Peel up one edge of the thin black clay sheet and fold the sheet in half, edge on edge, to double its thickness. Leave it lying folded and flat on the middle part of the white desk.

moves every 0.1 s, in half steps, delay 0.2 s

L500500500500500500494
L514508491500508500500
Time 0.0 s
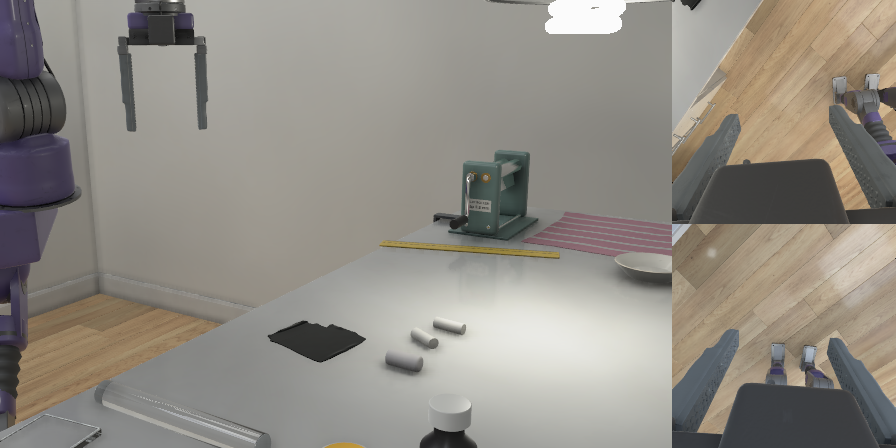C514 R383545418500600500403500478080e317459495 L447523488500600500403500477080e369435552

L533522480500518498483
L554540465500530498500
L574556454500540498489
L582566450500548498500
L582570450498550498489
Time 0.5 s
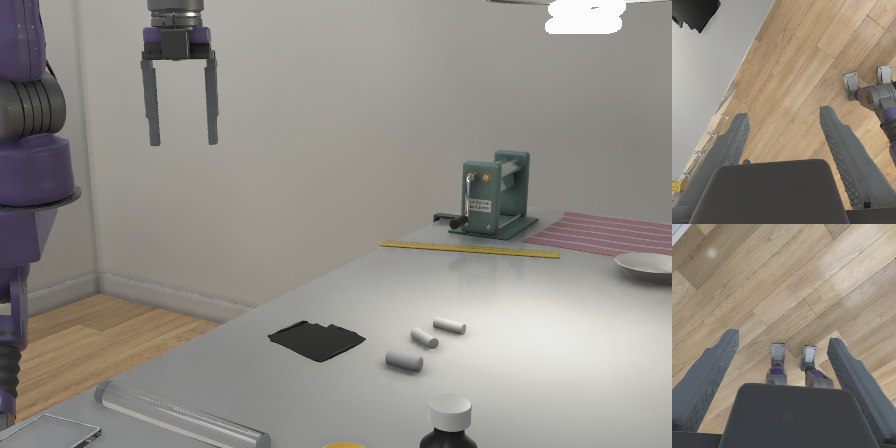C514 R383545418500600500403500477080e317459495 L458530482501600500400501498052e380437544

L578574450498548496500
L576580452498548496489
L570586457500550496500
L564590461500550496490
L552598465500546496500
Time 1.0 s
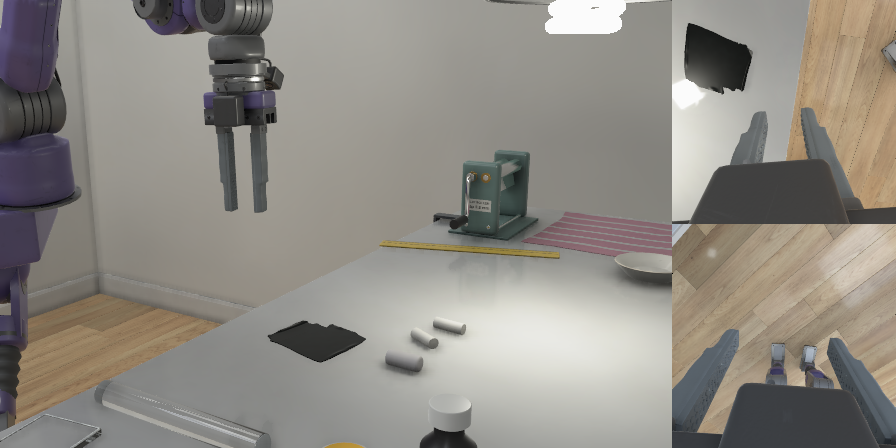C514 R383545418500600500403500477080e317459495 L479551469503600498410503543030e401450528

L543604472498544498500
L527594483498532498500
L514572493
L504542498
L500516498500500500500
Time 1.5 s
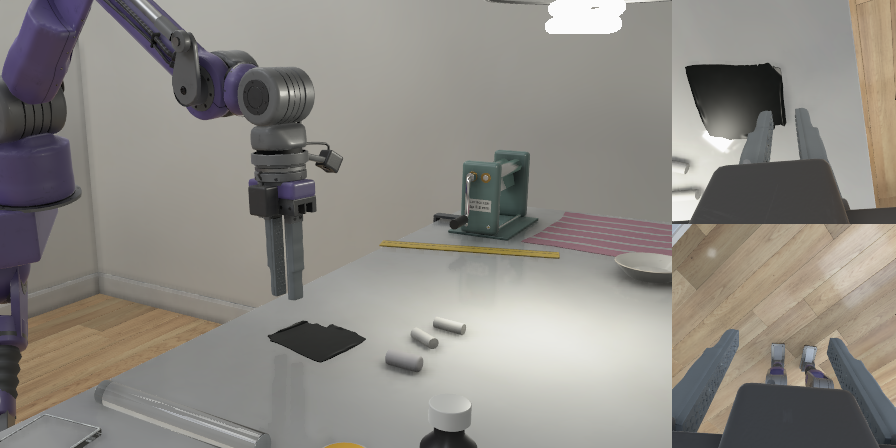C514 R383545418500600500403500477080e317459495 L489576463504600496428505569020e415464518

hold
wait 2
L500502502
L500508500
L500512500
L500512500
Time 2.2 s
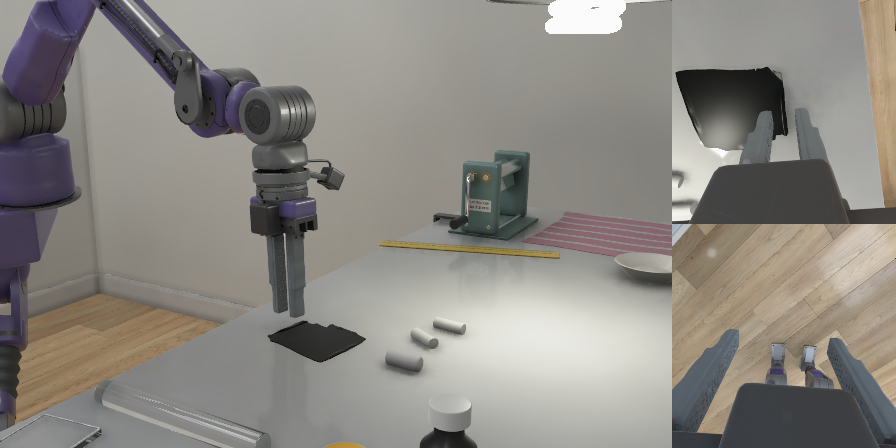C514 R383545418500600500403500477080e317459495 L489578463504600496428505569020e416466517

L500510500
L500508500
L500508500
L500508500
L500508500
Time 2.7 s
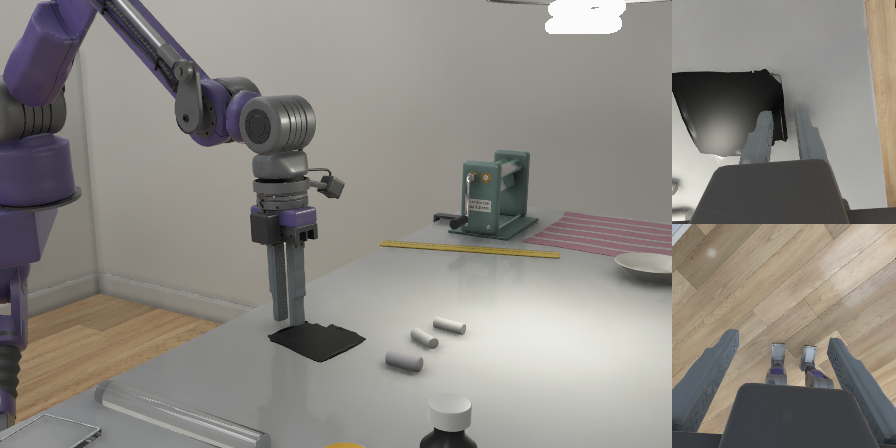C514 R383545418500600500403500477080e317459495 L489581463504600496428505569020e417467517

L500508500
L500508500
L500508500500500500497
L500500500500500500497
L500500500500500500497
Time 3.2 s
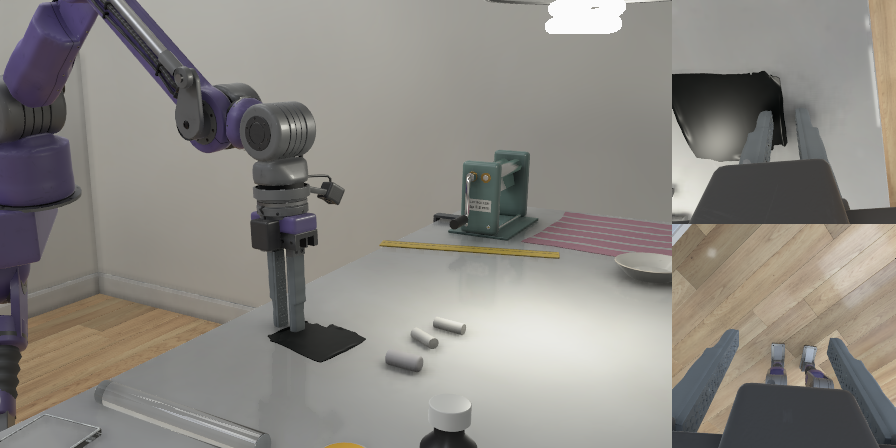C514 R383545418500600500403500477080e317459495 L489583463504600496428505569020e417468516

hold
hold
hold
hold
L502500498500500500497
L504500498500500500497
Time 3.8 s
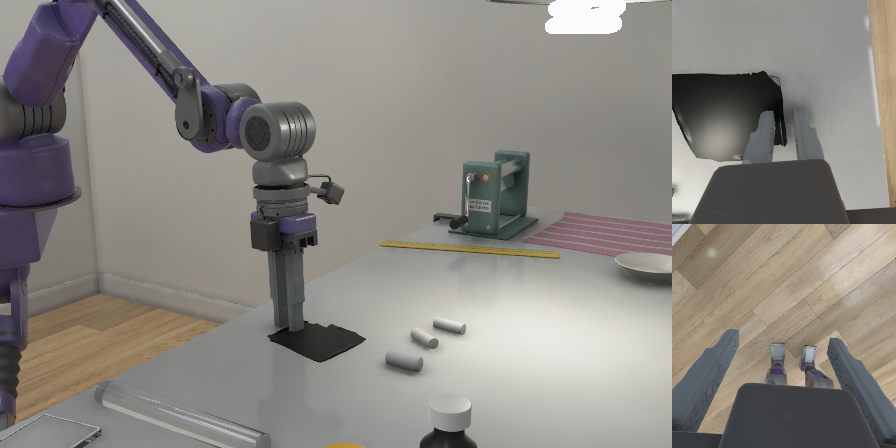C514 R383545418500600500403500477080e317459495 L489583463504600496428505569016e417468516

L504500496500500500497
L504500496
L504500496500500500497
hold
L502502498500500500497
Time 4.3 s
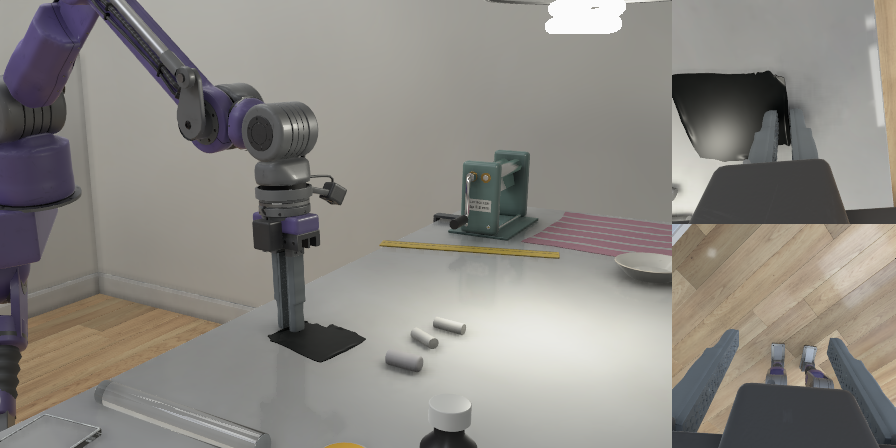C514 R383545418500600500403500477080e317459495 L489583462504600496428505569005e418469516

hold
hold
hold
L504496498
L504488496500500502506
L508482494502500502500
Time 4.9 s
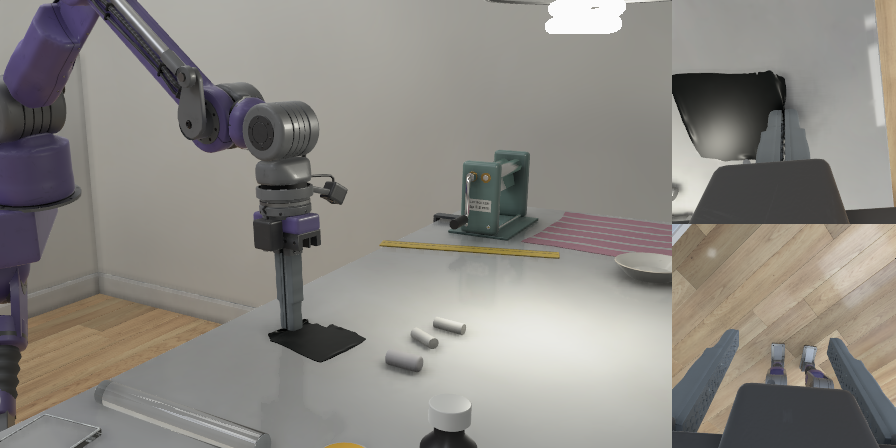C514 R383545418500600500403500477080e317459495 L490582462503600497428505569001e418469516

L513478489504500502500
L519480481504500504500
L523484477504500506500
L527492475504500506500
L529498473504500504500
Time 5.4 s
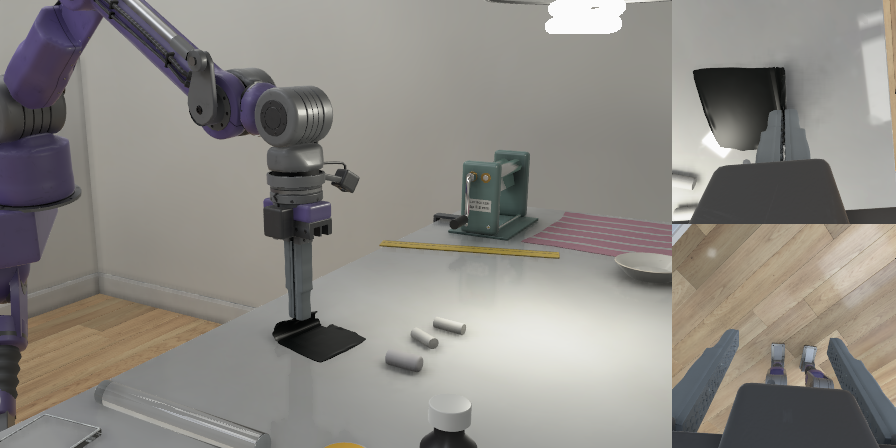C514 R383545418500600500403500477080e317459495 L493577458500600500427500569002e420472515

L529504473504500504500
L529506473504500504500
L529510475504500504500
L527512477502500504500
L525514477502500504500
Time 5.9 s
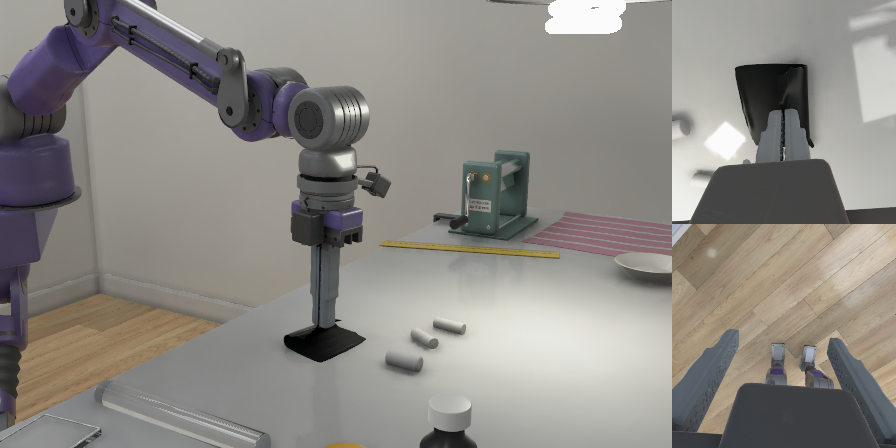C514 R383545418500600500403500477080e317459495 L501578451496600504428494569002e426486510

L521516481504500504500
L515514485
L509510490
L504504496500500500500
L502502498
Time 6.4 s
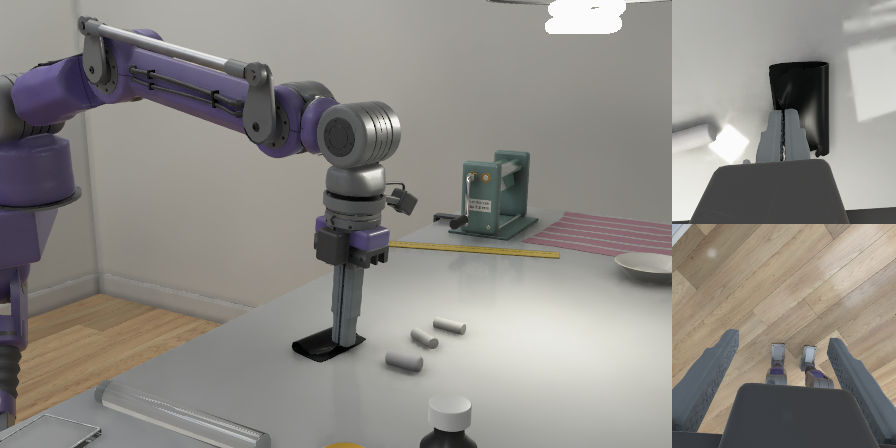C514 R383545418500600500403500477080e317459495 L506582446493600507428490569002e431504508

hold
hold
hold
L500500500500500500510
hold
hold
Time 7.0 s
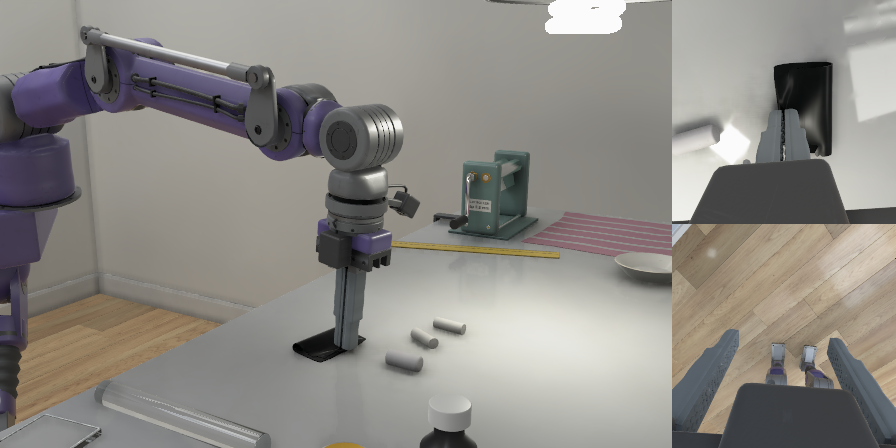C514 R383545418500600500403500477080e317459495 L506582446493600507428490569002e431505508

hold
L500498500
L502496498
L504494496498500498500
L508496492496500496500
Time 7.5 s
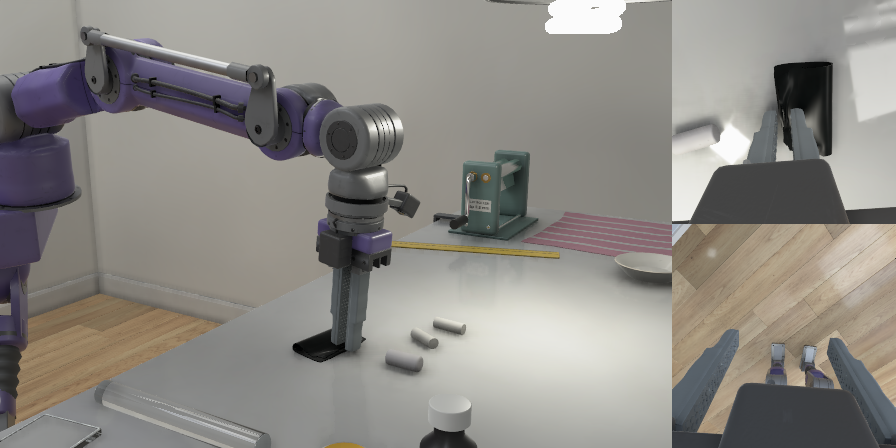C514 R383545418500600500403500477080e317459495 L506581446493600507428490569012e431506507

L511496489494500494516
L508490492
L496482496498500496500
L470482501498500496500
L448488505496500496500
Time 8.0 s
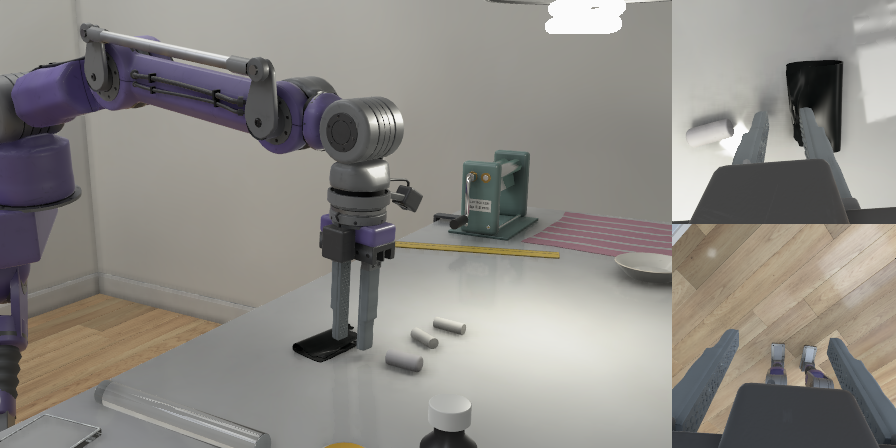C514 R383545418500600500403500477080e317459495 L508579444496600503428495569028e430502508

L448500505496500496500
L464512502496500496500
L482520501
L494520500
L500516500
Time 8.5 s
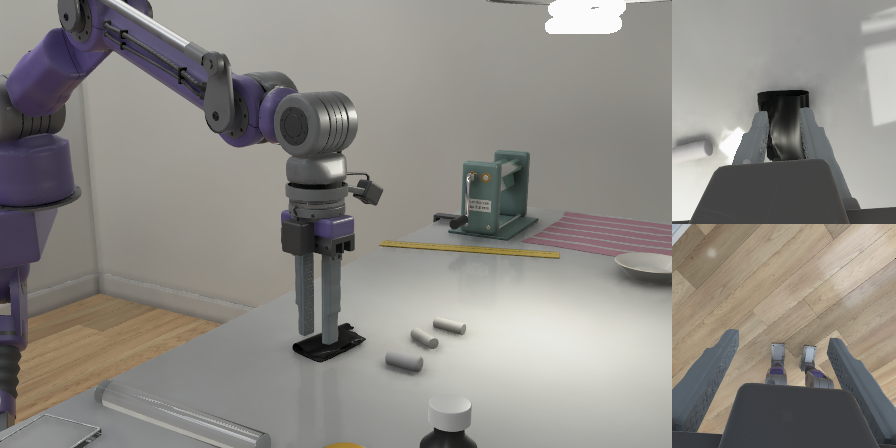C514 R383545418500600500403500477080e317459495 L497580445500600500427500569028e423484509

L502510500
L502496500
L504484504500500500497
L521484523
L536490540
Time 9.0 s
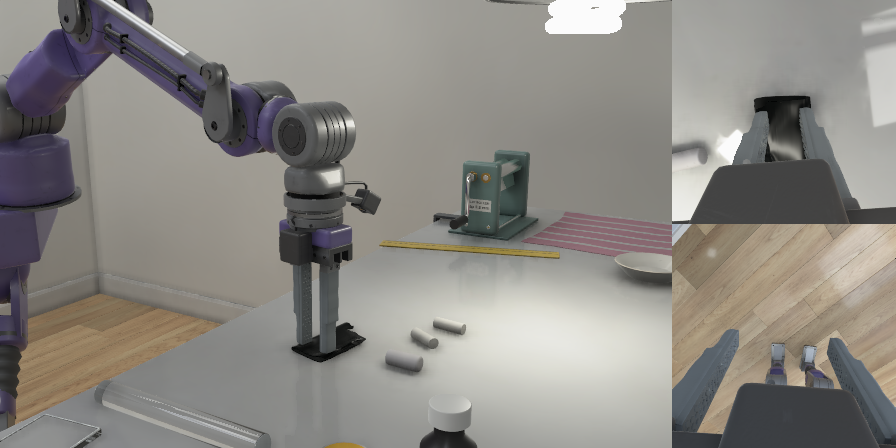C514 R383545418500600500403500477080e317459495 L498580445500600500427500569028e424485509

L530504533
L511516511
L502518500
L500510498
L500496500500500500503
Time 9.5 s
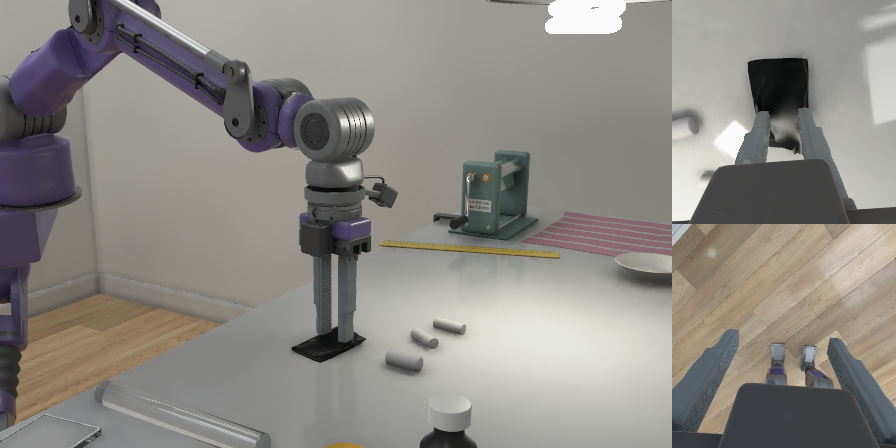C514 R383545418500600500403500477080e317459495 L503582451500600500427500569025e426486511

L502486504
L521484521
L536490538
L530506531
L513516513
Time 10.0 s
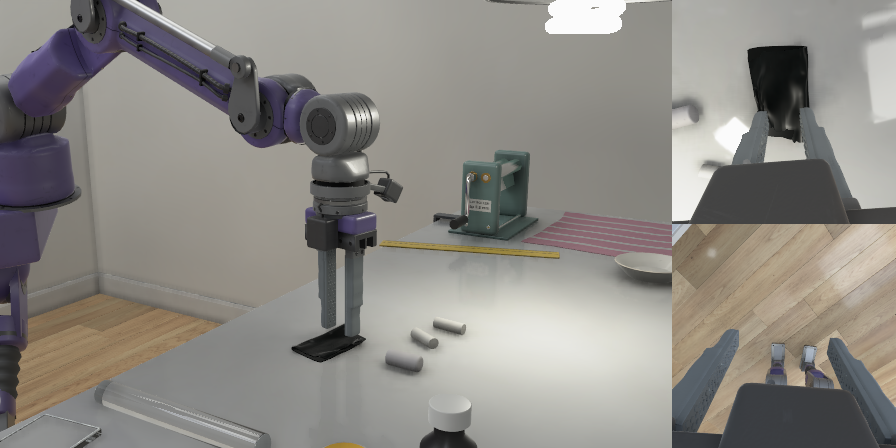C514 R383545418500600500403500477080e317459495 L507579455500600500427500569028e428485513

L500516500
L498510498
L498506500
L500504500500500500497
L500502498500500500496
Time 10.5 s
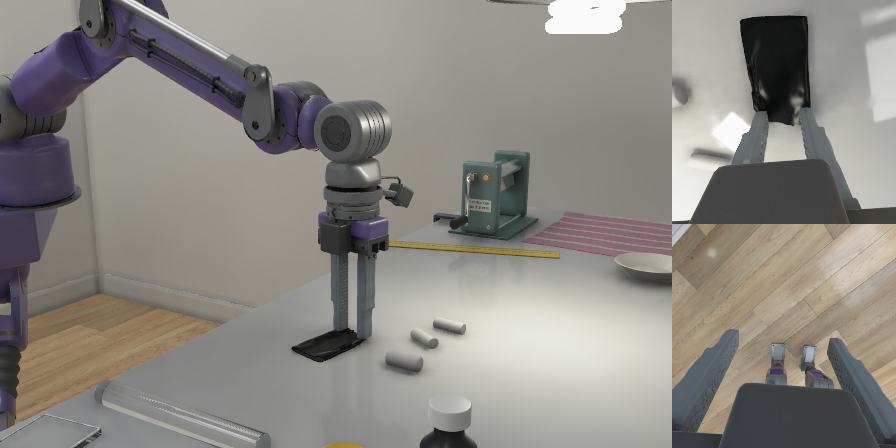C514 R383545418500600500403500477080e317459495 L508582456500600500427500569028e429487513

L500502498500500500490
L500504498500500500503
hold
L502504498
hold
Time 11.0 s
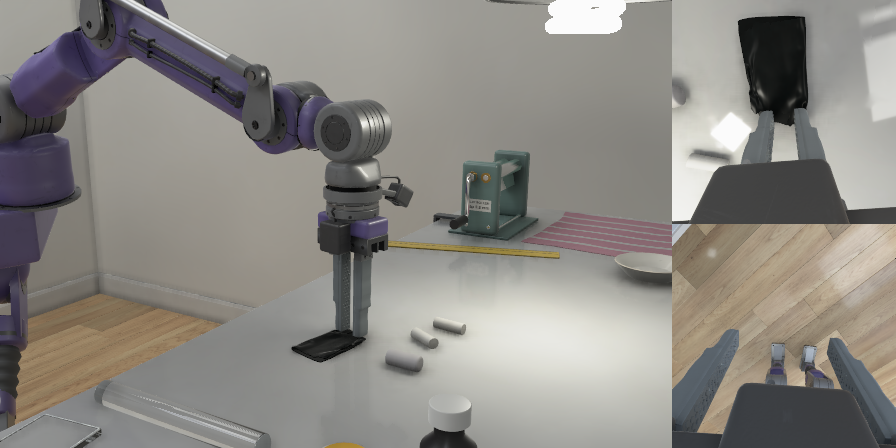C514 R383545418500600500403500477080e317459495 L508582457499600501427499569018e429487513

hold
hold
L500490498498500498490
L500476500500500498538
L498456502500500500500
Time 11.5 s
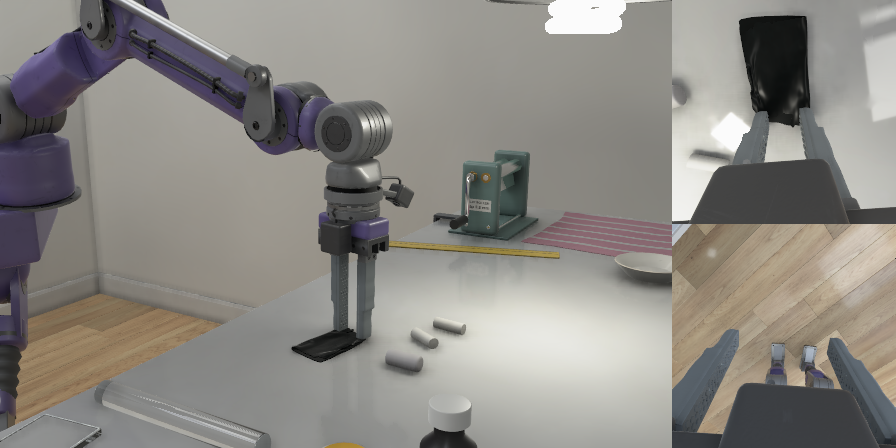C514 R383545418500600500403500477080e317459495 L508581456500600500427500569027e429487513

L494442502500500500540
L484430507500500500536
L476424509500500500528
L469424514
L465430516500500500504
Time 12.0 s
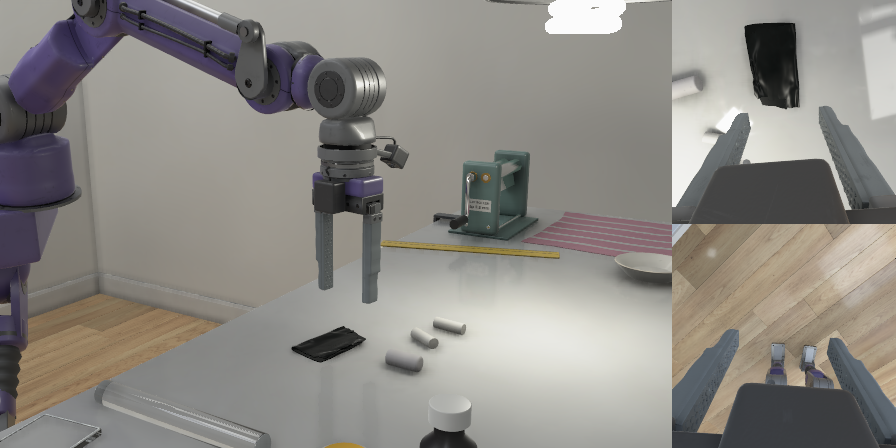C514 R383545418500600500403500477080e317459495 L505566458500600500428500569076e424476516

L469444514
L476460509
L486480505
hold
hold
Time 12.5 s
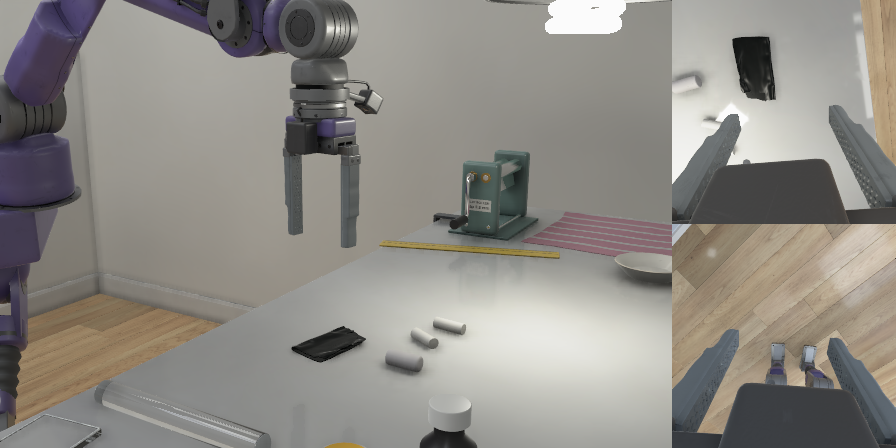C514 R383545418500600500403500477080e317459495 L498553461500600500428500569080e417465520

hold
hold
hold
hold
hold
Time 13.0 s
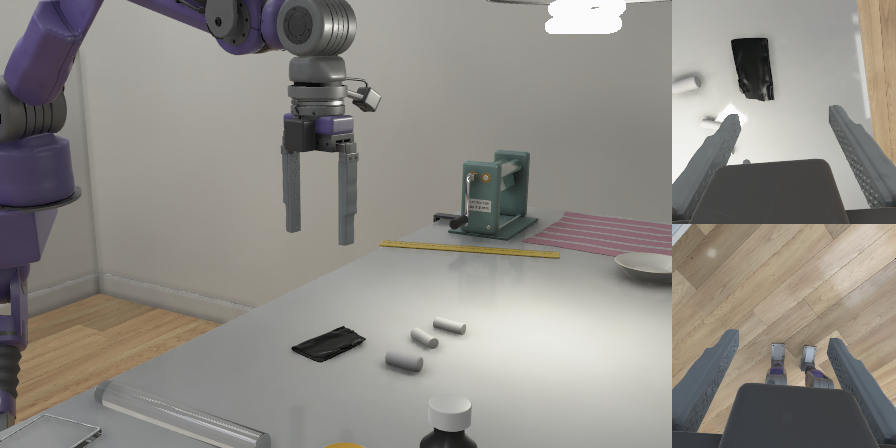C514 R383545418500600500403500477080e317459495 L498553461500600500428500569080e417465520

hold
hold
hold
hold
hold
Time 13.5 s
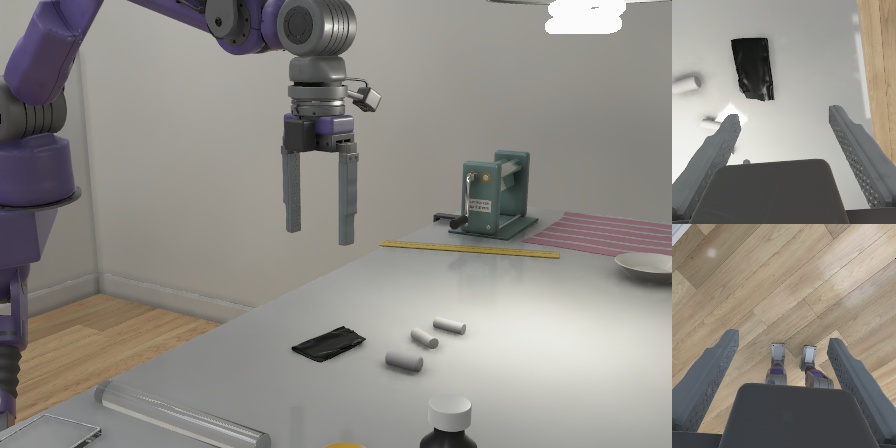C514 R383545418500600500403500477080e317459495 L498553461500600500428500569080e417465520

done
